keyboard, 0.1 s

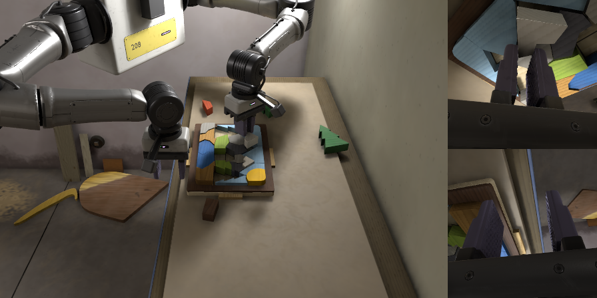R -124 569 663, 0 100 0, -100 0 2, 46. L 52 575 838, 0 100 0, -79 0 -62, 13. Base. Camera 653, 0 61 79, 100 0 0

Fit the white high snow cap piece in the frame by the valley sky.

L> f1 x4
